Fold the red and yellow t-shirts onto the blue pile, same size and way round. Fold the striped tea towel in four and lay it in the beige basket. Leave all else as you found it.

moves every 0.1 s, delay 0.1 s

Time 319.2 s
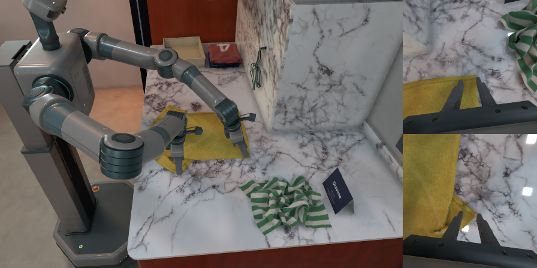C542 R477736456499600508506508401042e451635377 L548736480537593509507507401038e463654531

R500512501499500499500 L498509501
R499507501
hold
hold
R499500501500500500494 L498501501500500500494
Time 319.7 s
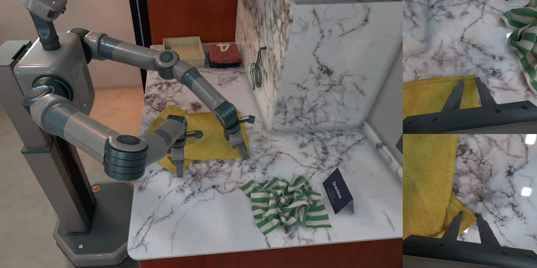C542 R477739456500600507507507400042e452637378 L548738480537592508507506400038e463655532

hold
R499500501500500500494
L498501501500500501494
R499499501500500500494
L498500501500500500494
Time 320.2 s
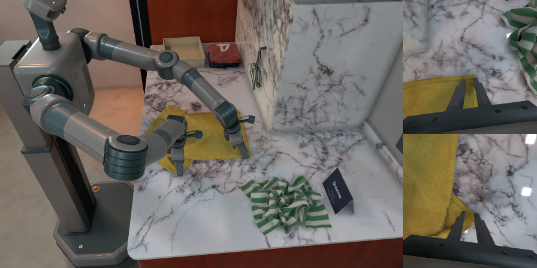C542 R477739456500600507507507400023e452637378 L549738480537593508507506400026e463655531

R499499500500500500494
L497500502500500500494
R499499501500500500494
L498500502500500500495
R499500501500500500496
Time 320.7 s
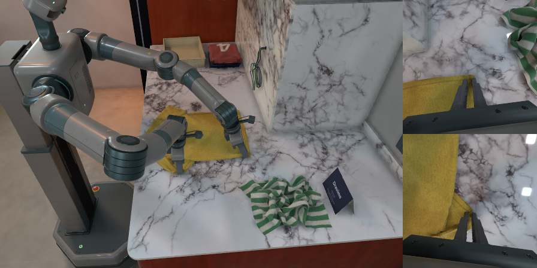C542 R477739456500600507507507400012e452637378 L548738480537593508507506400009e463655531

L498500501500500500497
R499500501499500500497
L498500501500500500497
hold
hold
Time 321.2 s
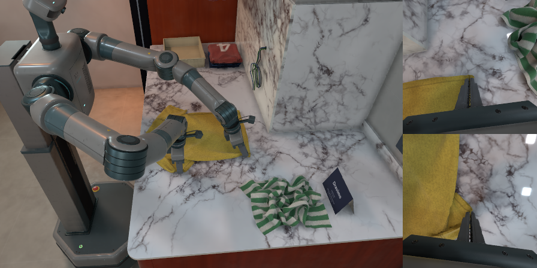C542 R477739456500600507506507400003e452637378 L549738480537592508507506400003e463655531

L498500501500500500504
R499500500500500500504
hold
hold
hold
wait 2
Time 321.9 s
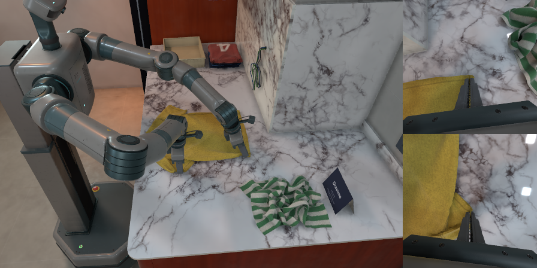C542 R477739456500600507506507400004e452637378 L549738480537592509507506400004e463655531

R495499498500500500490 L498500502500500500490
R491499496
R485497494 L498499502
R482494493 L498498502
R481490494 L498497502
R483486497 L499495502499500500500
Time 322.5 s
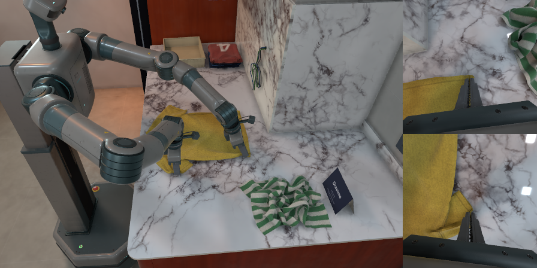C542 R472738453500600507506507400003e448637374 L549738480537592509507506400003e463655531

R486481500498500500500e497488498 L499492503498500500500
R489475503496500500500e502482505 L498489503496500500500
R492467508494500500500e508475513 L498486505495501500500e506486518
R493460514493500500500e512471520 L498482507493501500500
R495458521492500500500 L498481510492500500500
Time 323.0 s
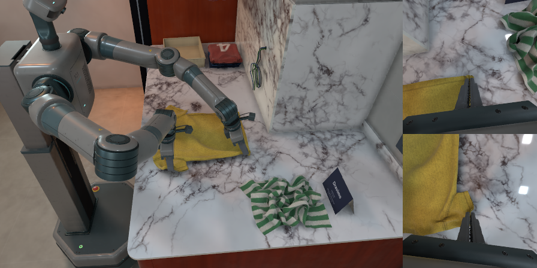C542 R468729454500600503506503400003e449628377 L549735481537593505507502400003e465650538

R495461527491500500500 L497482512491500500500
R496467533491500500500 L497486514492500501500
R496472537492500500500 L498487515492500500500
R496477540492500500500 L498490515492500501500
R495481542493500500500e524479558 L498491516492500500500
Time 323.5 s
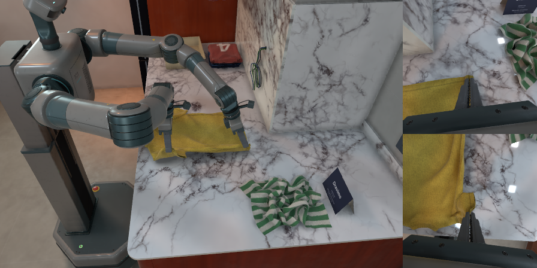C542 R466714466501600491506491401003e459616396 L548728486537593494507491401003e468644554

R495486544493500500500 L497492517492501500500
R495490545493500499500 L497493518493501500500
R495494546493500499500 L497496519493500500500
R495497546493500499500 L498498518493500500500
R495502545494500500500 L498499518493500500500
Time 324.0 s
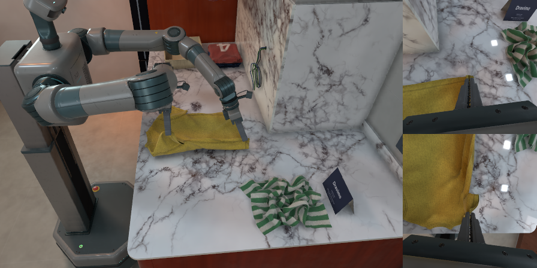C542 R465709485502598480506480402003e468610423 L548726493537591484507480402003e469643568

R495505545494500499500 L498500518493500500500
R495509545494500499500e509507563 L498502518493500500500
R495513544493500499500e506508565 L497504517493500500500
R496517542493500499500 L497505516492501500500
R495521539493500500500 L498507515492501500500
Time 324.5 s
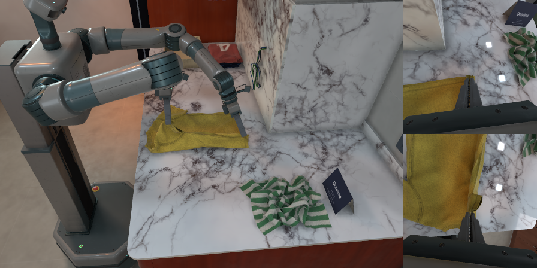C542 R463712504502595470506470405003e471613451 L547727500537589474507470405003e468646581

R496526536493499499500 L498509514492500500500
R496530532493499499500 L499511513492500500500
R497535526492500499500 L498513510492500500500e495517519
R497537520492500499500 L498514508492500500500e496518515
R498534513493500499500 L498512504492500500500
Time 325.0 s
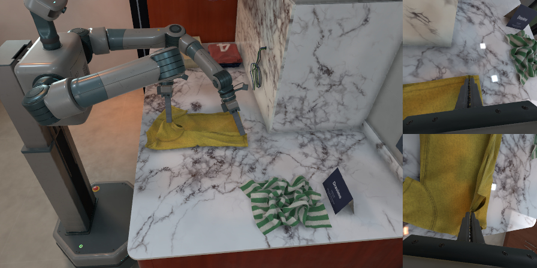C542 R462725519502591459505459409003e471624475 L547732506537585464506459409003e466652591

R498527508495499499500 L499510503494500500500
R499516503 L499505500
R499507500
hold
hold
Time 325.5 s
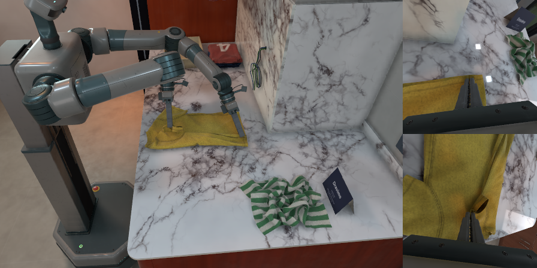C542 R461734522504588453506453412003e470631481 L547736507537583458506453412003e465655594

hold
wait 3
R499499497 L499499498
hold
R500499498499500500500
hold
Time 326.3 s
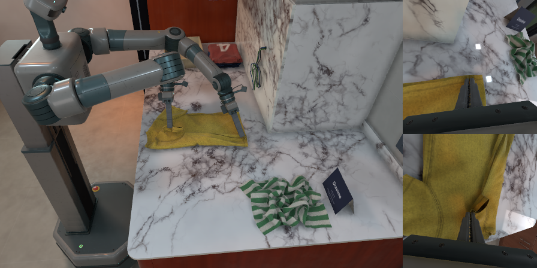C542 R461734521504588453506453412003e470631481 L547736507537583458506453412003e465655594

R499499499
hold
hold
hold
hold
R502492495503500500500 L499496496502500500500
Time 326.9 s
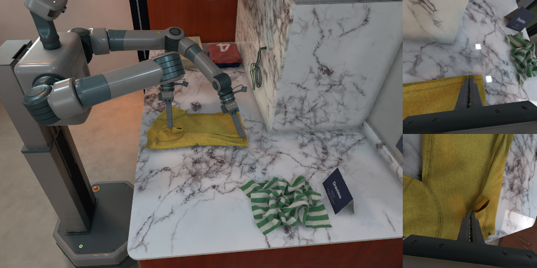C542 R461734521504588453506453412003e470631481 L547736507537583458506453412003e465655594

R505484490505500500500 L499492493505500500500
R509473482509501500500 L499487488508500500500
R511467475511501501500 L498484484511499500500
R511466469512500501500e505471436 L499484482513499499500
R510469466512500501500 L499486482513499499500
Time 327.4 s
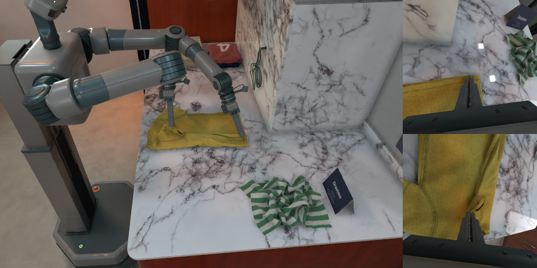C542 R465725515503593462505462408003e472621463 L547732503537587466506461408003e467649585

R507475464512500501500 L499489484512500500500
R505480462511500501500 L499492485511500500500
R504483458510500501500 L500494485510500500500
R504486454509500501500 L500495484509500500500
R503488452509500501500e486495425 L500496485508500500500
